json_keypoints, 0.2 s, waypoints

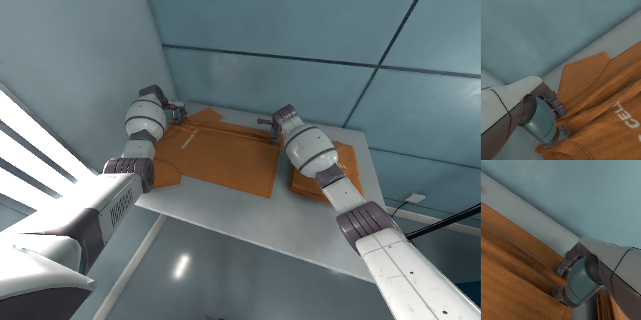R 907 45 21, 0 1 -100, 100 1 0, 22, tips 21 36 153, 30 79 154, 6 79 154. L 905 618 21, 0 1 -100, -100 -1 0, 23, tips 21 -36 153, 29 -79 154, 6 -80 154. Base. Head 17 49. Camera 204 22 623, 63 20 -75, 30 -96 0
{"right": {"points": [906.8, 43.9, 141.1, 886.1, 44.9, 21.0, 928.5, 45.4, 21.2], "thumb": [21.2, 36.3, 152.7], "index": [29.8, 79.1, 154.3], "middle": [6.0, 79.1, 154.2]}, "left": {"points": [905.0, 617.0, 140.8, 884.1, 618.0, 20.7, 926.7, 618.3, 20.9], "thumb": [21.3, -36.4, 153.1], "index": [29.5, -78.9, 154.4], "middle": [5.9, -79.9, 154.3]}, "base": [0.0, 0.0, 0.000], "head": [0.300, 0.848]}

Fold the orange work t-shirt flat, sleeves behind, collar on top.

{"right": {"points": [907.1, 44.1, 135.9, 897.1, 45.0, 15.9, 917.1, 45.3, 15.9], "thumb": [23.7, 62.2, 144.6], "index": [29.8, 64.6, 149.2], "middle": [6.0, 71.6, 151.2]}, "left": {"points": [905.5, 616.9, 135.6, 893.9, 618.1, 15.7, 916.8, 618.2, 15.6], "thumb": [22.8, -53.7, 148.5], "index": [29.5, -69.4, 151.3], "middle": [5.9, -74.9, 152.8]}, "base": [0.1, 0.2, 0.000], "head": [0.298, 0.849]}
